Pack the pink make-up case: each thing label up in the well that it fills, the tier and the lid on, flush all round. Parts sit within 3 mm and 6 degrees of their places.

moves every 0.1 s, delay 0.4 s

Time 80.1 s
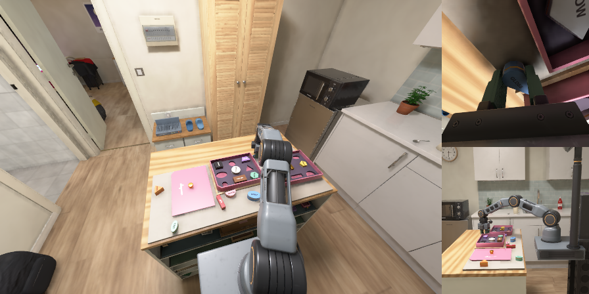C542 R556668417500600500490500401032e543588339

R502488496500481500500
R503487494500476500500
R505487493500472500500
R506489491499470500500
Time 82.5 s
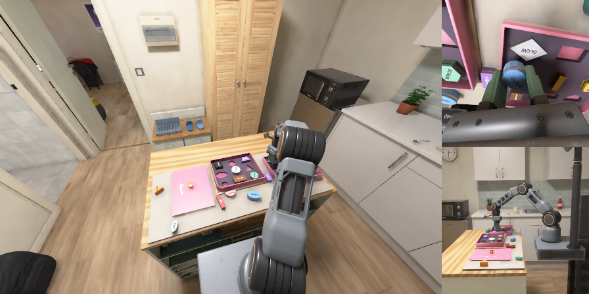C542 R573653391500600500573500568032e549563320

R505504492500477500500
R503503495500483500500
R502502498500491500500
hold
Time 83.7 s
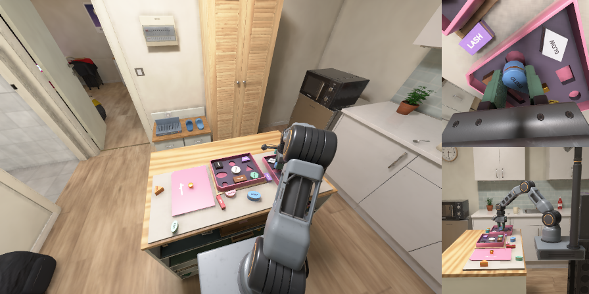C542 R577656385500600500520500598032e550561317

R500515500
R500512500
R500508500
hold
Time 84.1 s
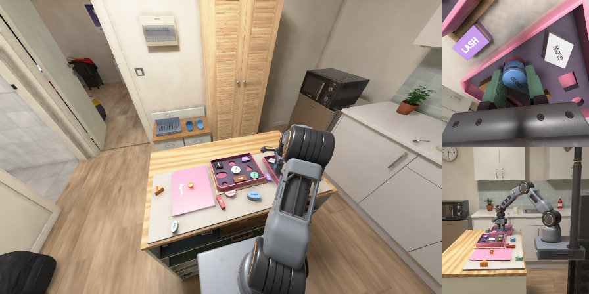C542 R577662385500600500519500598032e551564319

hold
hold
R500500500500500500510
R500500500500500500509
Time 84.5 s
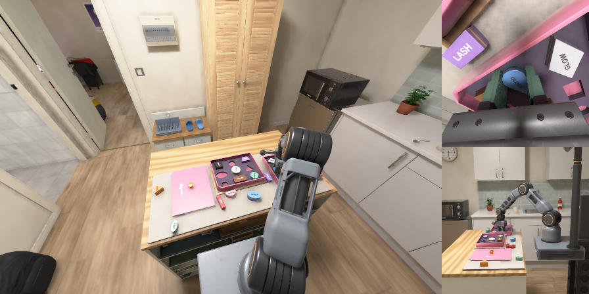C542 R577665385500600500519500598032e552565321

hold
hold
hold
hold
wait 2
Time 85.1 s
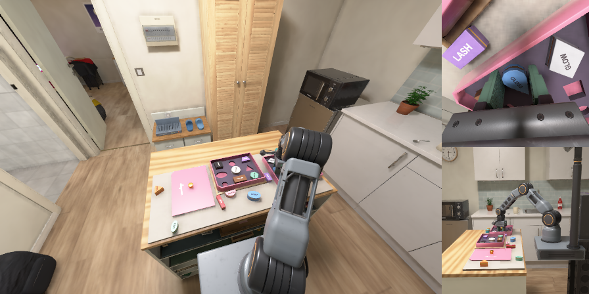C542 R577665385500600500520500598041e552565321

R500489500
R498478498
R490477490
R480482480500501500512
R471488471
R466493466499502500500
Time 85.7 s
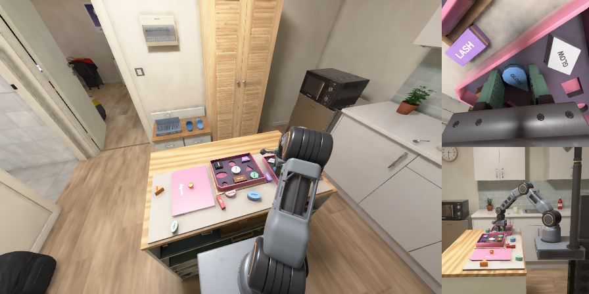C542 R577661384500600500520500598041e551563319

R464497464499502500500
R463500463500502500500
R463500463500502501500
R463500464499502501500
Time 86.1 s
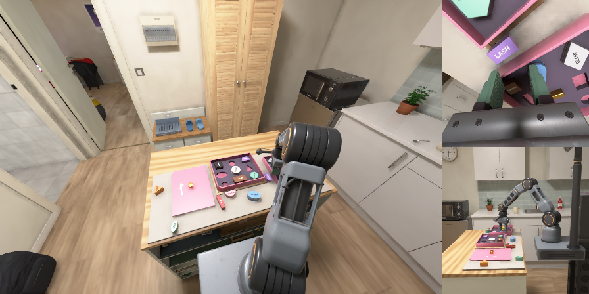C542 R563655371501600500522500598049e544553309

R466501466499502500500
R470502470500502500500
R476502476
R483502483499501501500
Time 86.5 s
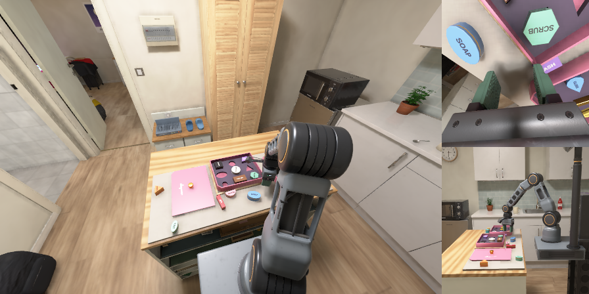C542 R547655355500600500525500597053e537546297

R491501492
hold
R500500500500500500500
hold
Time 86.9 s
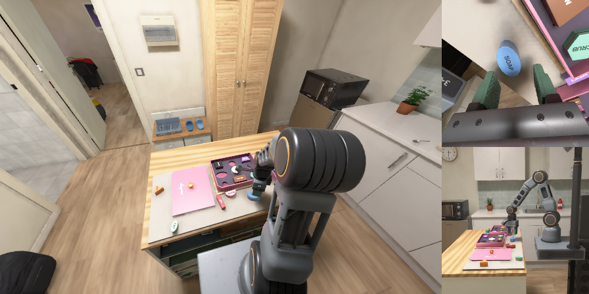C541 R538655346500600500527500596053e533543289

hold
R501516500500502500500
R501531500500503500500
R501529501
R501518500
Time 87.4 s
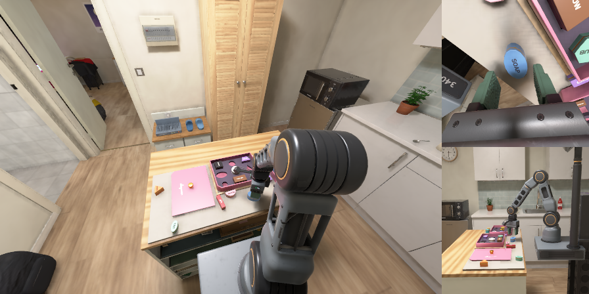C541 R538656346500600500527500596053e532543289

R500508499
R500503500
hold
R500500500500500500476
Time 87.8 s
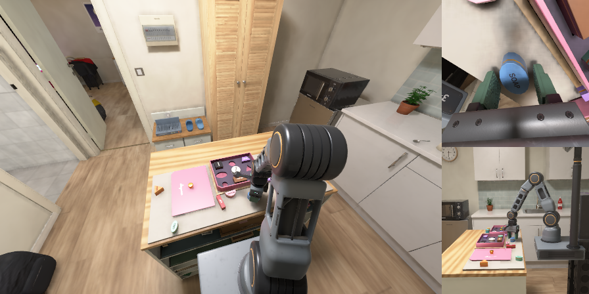C542 R538667346500600500529500596053e534546298

hold
hold
hold
hold
hold
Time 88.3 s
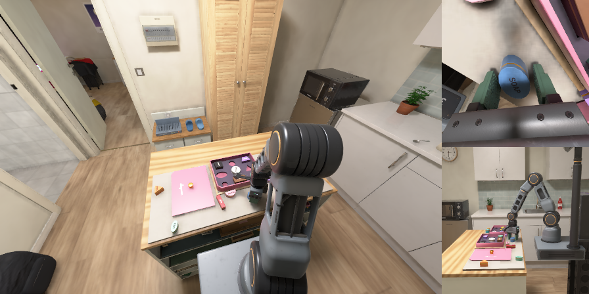C542 R538668346500600500529500596053e534547299

hold
hold
R500494500
R499487501
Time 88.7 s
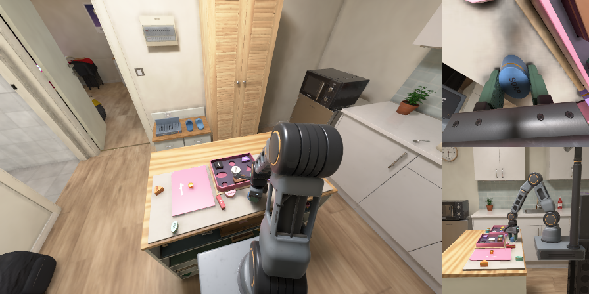C542 R538668346500600500529500596039e534547299

R494478505500498500500
R487471511500495500500
R477473520500492500500
R468479527500491500500
R462488532500489500500
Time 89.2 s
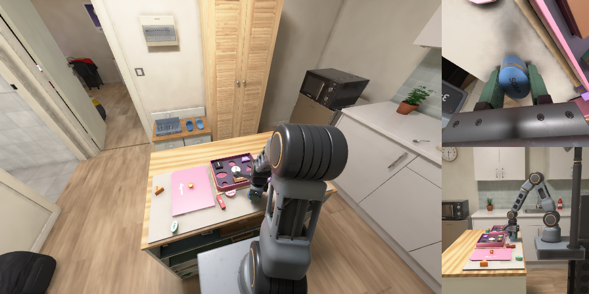C542 R536660347500600500527500596039e533545295

R460495534500488501500
R460499534500488501500
R461501533500488501500
R463502531500488500500
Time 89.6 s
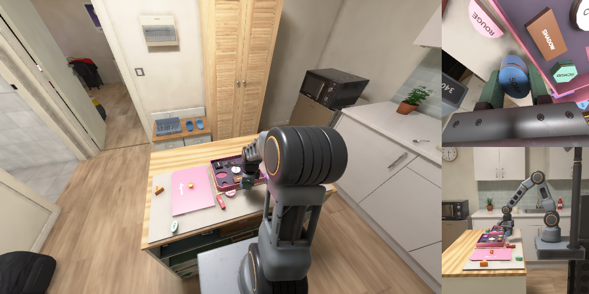C542 R524653358501600500515500599039e528545295

R467504528501489500500
R475506521501491501500
R482507515500494501500
R491505508500497500500
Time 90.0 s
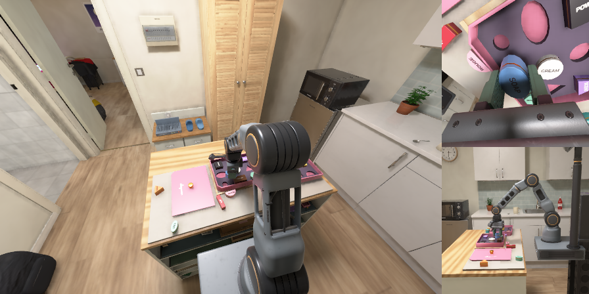C542 R505653373501600499494501600039e522551306

hold
hold
hold
hold
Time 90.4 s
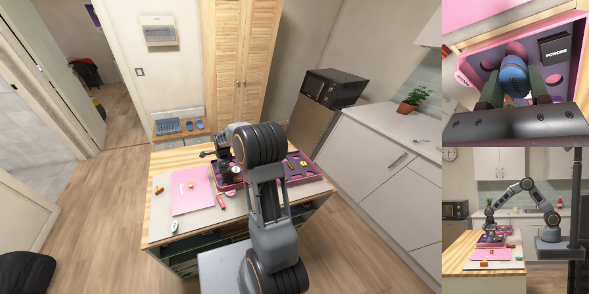C542 R498655378501600500486501599039e518555312

hold
R500510500
R500521501500499500500
R499522501
R500518500
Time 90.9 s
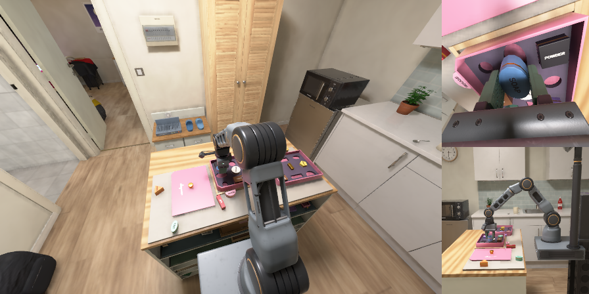C542 R498655379501600500486500599039e518555312

R500513499
R500510500
R500506500
hold
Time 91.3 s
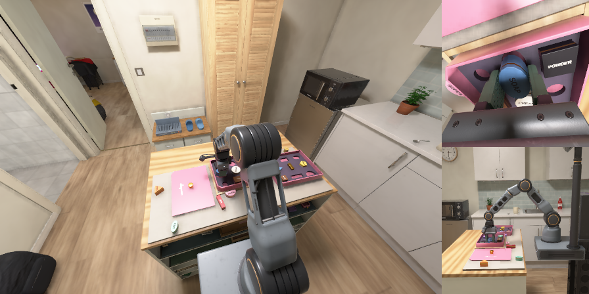C542 R498663379501600500486500599039e516559316

hold
R500500500500500500510
R500500500500500500509
hold
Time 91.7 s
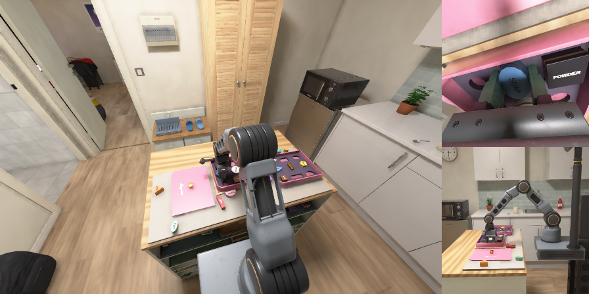C542 R498667379500600500486500599039e516560318

hold
hold
hold
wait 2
R500495500
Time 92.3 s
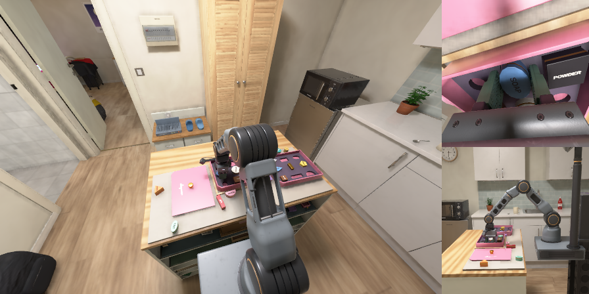C542 R498667379500600500486500599048e516560318

R500489500
R500484500
R498481499500500500507
R488482496500502500500
R475484492500503500500
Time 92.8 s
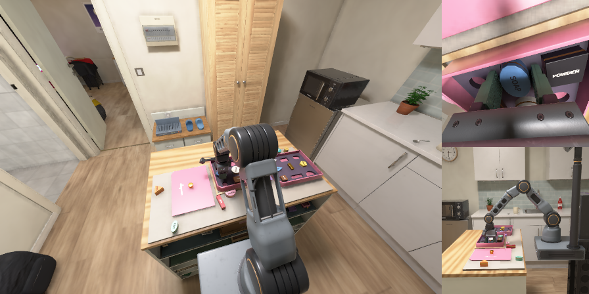C542 R498664379500600500486500599048e516559317

R463489488500504500500
R456493486500505500500
R453497485500506500500
R453499485500506500500
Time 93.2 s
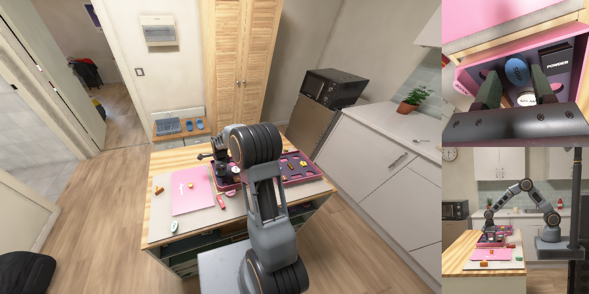C542 R491656376500600500489500599055e515556312

R453500485500506501500
R453500485500507501500
R453500485500507500500
R453500485500506500500
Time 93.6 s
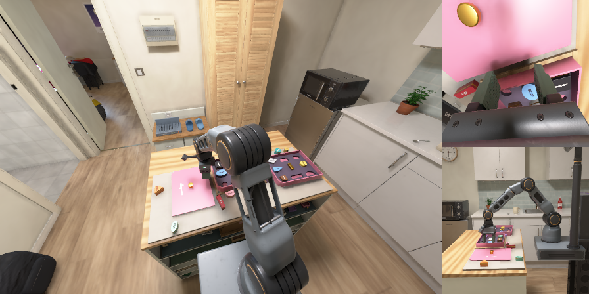C542 R470655370501600500498500600055e507556309

R453500485500506501500
R453500485500506501500
R453500485500507500500
R454500485500507500500
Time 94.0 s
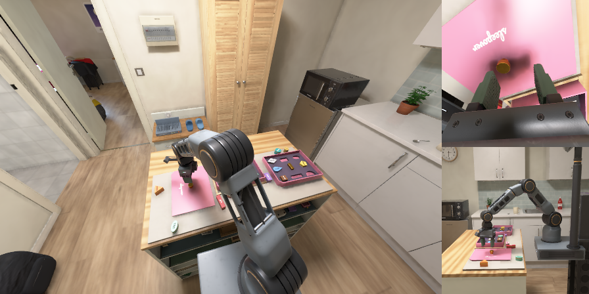C542 R452655364501600500507500600055e497560308

R457501486500506501500
R462501487500505501500
R469502490500505500500
R478502493500504500500
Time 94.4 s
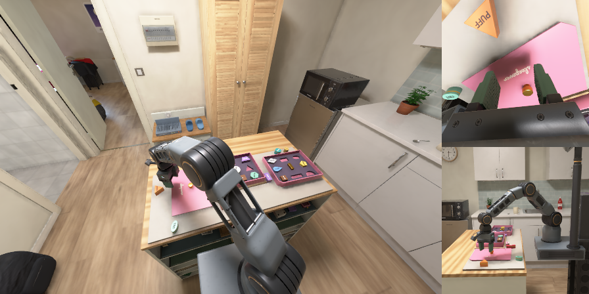C542 R429655356501600500518499598055e487566306

R489501497
R497500499
hold
hold
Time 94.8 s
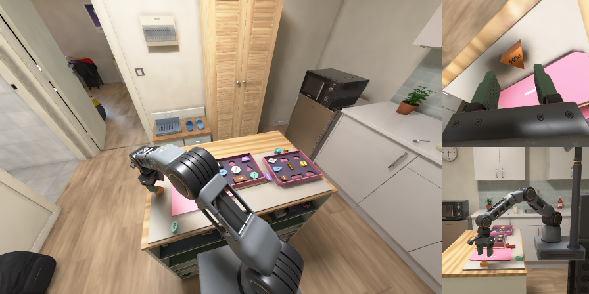C542 R417656352501600500524500597055e480572305

R500516501
R501531501
R501530500
R500519500
R500509500
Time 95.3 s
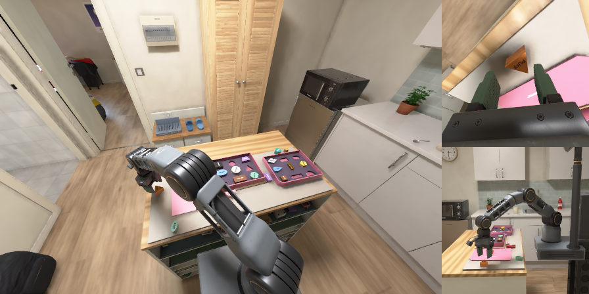C541 R416656352500600500524499597055e479574306

hold
hold
R500499499500500500475
hold
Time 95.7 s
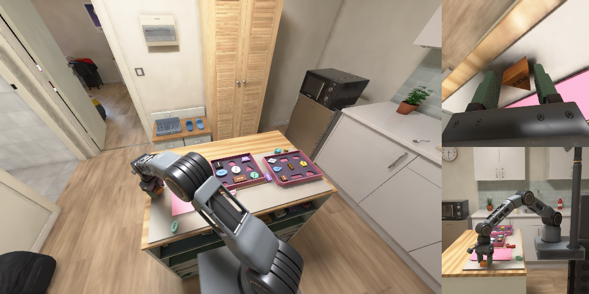C542 R416668352500600500524500597055e477578308

R500500500
hold
hold
hold
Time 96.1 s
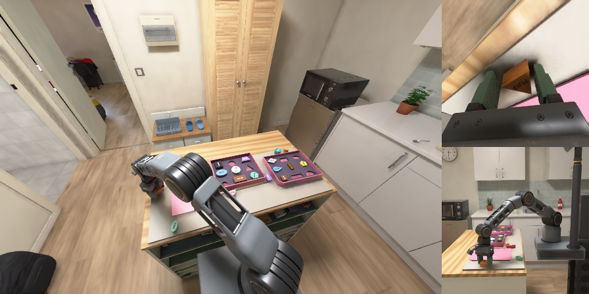C542 R416668352500600500524500597055e477578307

hold
hold
R500494500
R502487500
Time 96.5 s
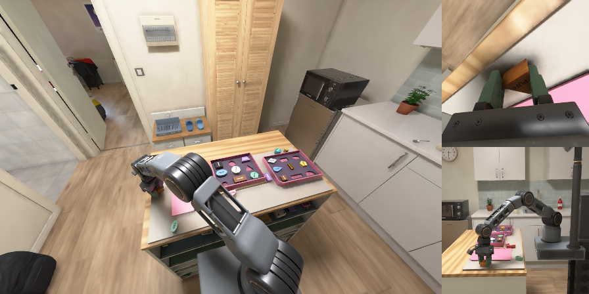C542 R416668352500600500524500597039e477578307

R509477502500501500500
R518471505500503500500
R531471510500504500500
R543478513499505500500
R550488515499506500500
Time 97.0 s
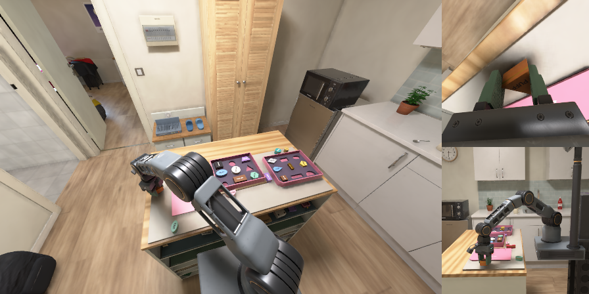C542 R417664352500600500524500597039e479574307

R552495516500507500500
R553499516500507499500
R552500515500506499500
R552500515500506500500
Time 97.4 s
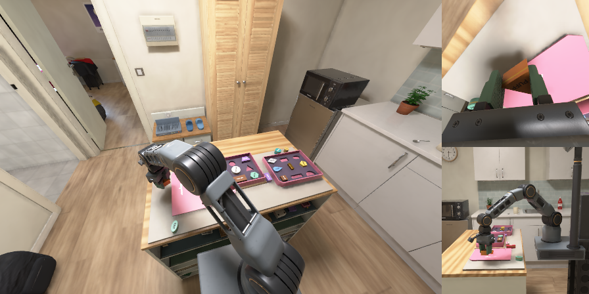C542 R435653358500600500532500595039e490563306

R552500516500507500500
R552500516500507499500
R552500516500507499500
R552500515500507500500
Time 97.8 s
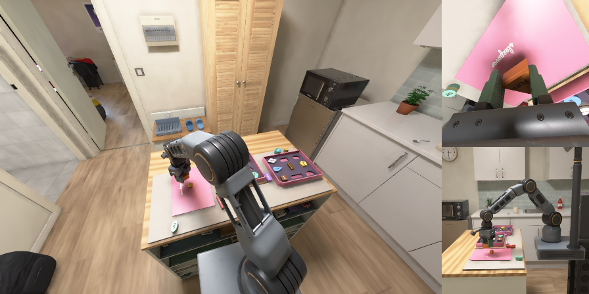C542 R458652365500600500541500591039e501557307

R553500516500507500500
R552500516500506499500
R552500516500506499500
R551500516500507499500
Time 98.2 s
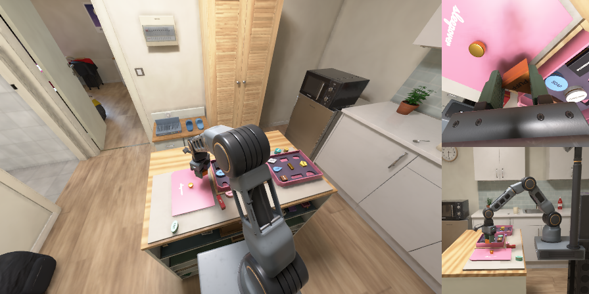C542 R478652371500600500550500587039e511554308

R552500516500507500500
R552500516500506500500
R551500516500506499500
R547502515501506499500
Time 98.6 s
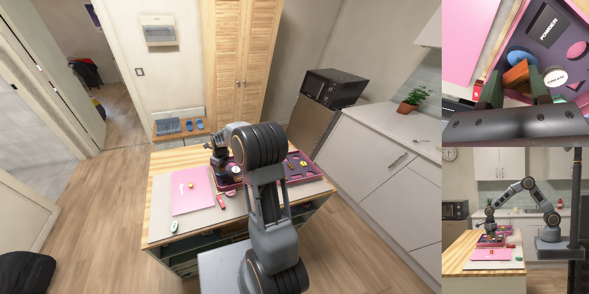C542 R502652378500600500558500581039e520554311

R542504513501506500500
R533505510500505500500
R523506507500504499500
R511505504
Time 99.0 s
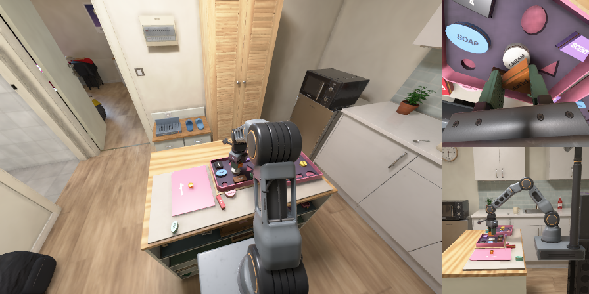C542 R524653385500600499566500575039e529556315

hold
hold
hold
R500510500
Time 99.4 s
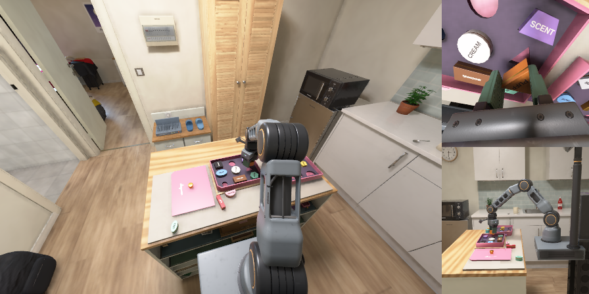C542 R537655389500600500571500571039e533558317

R501520501
R501522501
R500518500500501500500
R500514500
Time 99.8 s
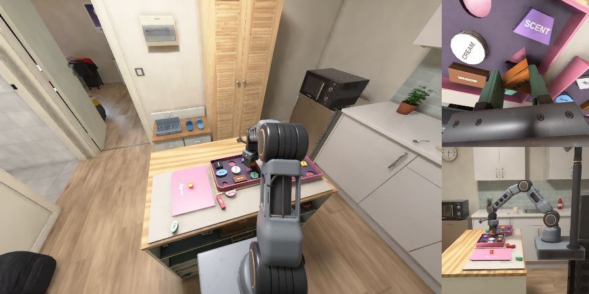C541 R537657389500600500571500571039e533559319

R500511500
R500505500
hold
R500500500
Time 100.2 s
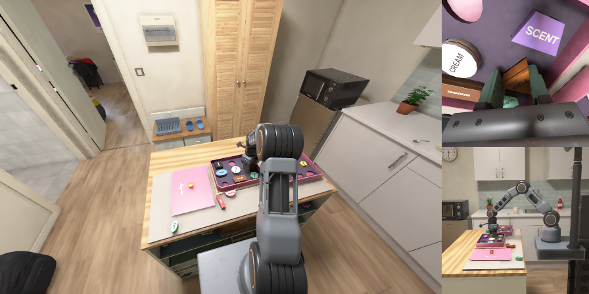C542 R538666389500600500571500570039e534562322

hold
R500500500500500500510
R500500500500500500509
hold
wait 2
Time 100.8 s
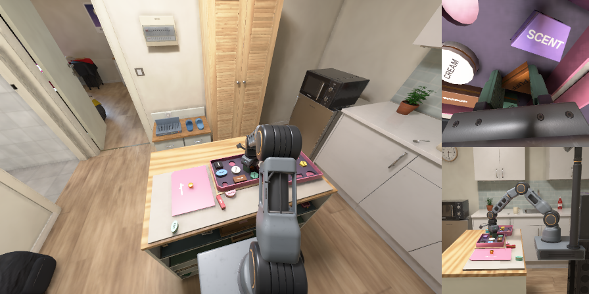C542 R538667389500600500571500570039e534563323

hold
hold
hold
R500494500
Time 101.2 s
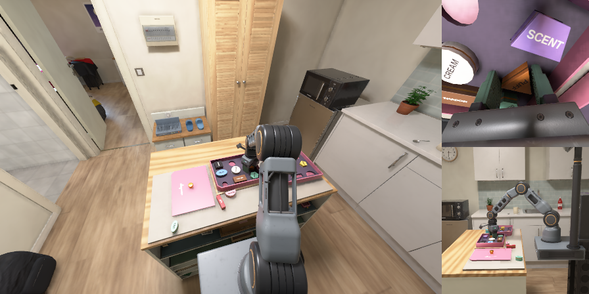C542 R538667389500600500571500570048e534563323

R500488500
R500484500
R499482498500500500485
R492483489500501500500
R483484478500503500500
R475488469500505500500
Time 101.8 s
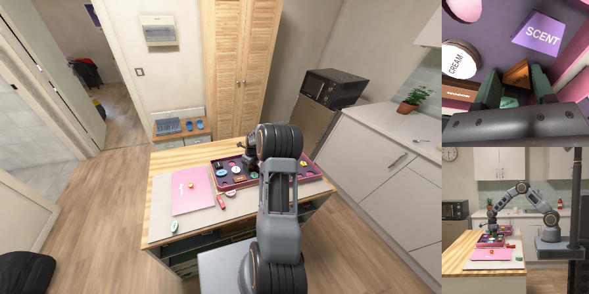C542 R538661389500600500571500570048e534561321

R471493463500506500500
R469497461499506500500
R469499461499507501500
R469501460500508501500
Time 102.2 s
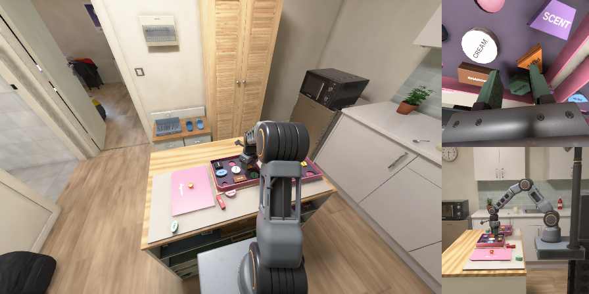C542 R531656381501600501574499567034e531554312

R469501460500508500500
R469500460499508500500
R469500461499507500500
R472501463500507500500
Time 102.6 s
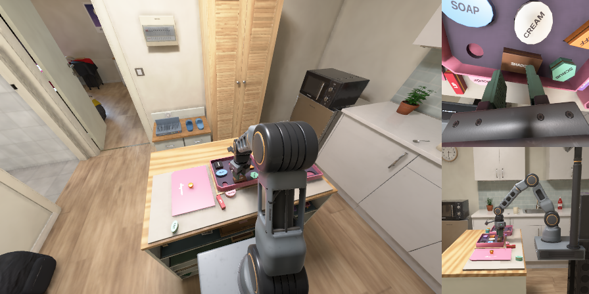C542 R517655363500600501581500559033e526547300

R475502467500507501500
R480502475499506501500
R485502482499504500500
R492501491
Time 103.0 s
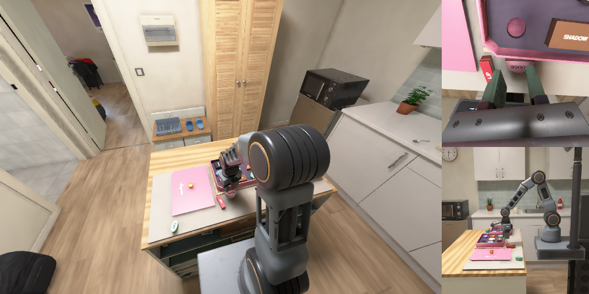C541 R503655345501600501588499548033e523544290

R497500497
R500500500
hold
R500503500
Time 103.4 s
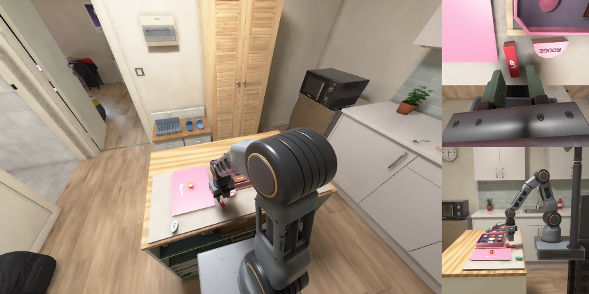C541 R497656338501600500590499544033e522543286

R499517501500502501500
R499530501500503500500
R499528501500502500500
R499519500
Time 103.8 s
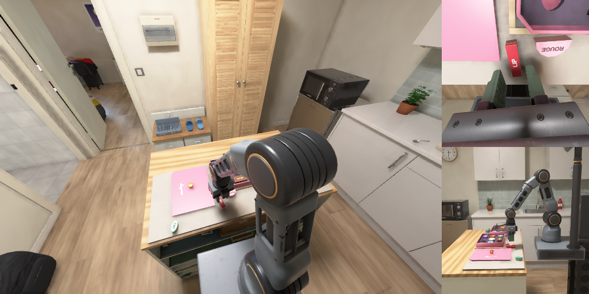C541 R497656338500600500590500544033e521543287

R500508499
R500502500
hold
R500500500500500500476
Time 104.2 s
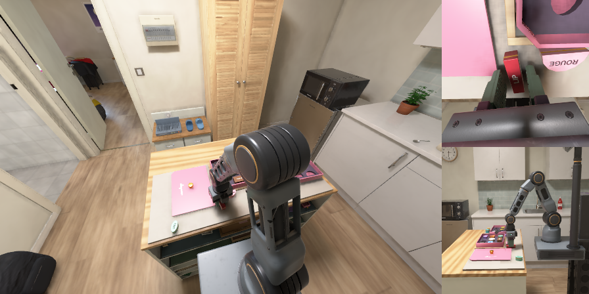C542 R497667338500600500591500541033e517546296

hold
hold
hold
hold
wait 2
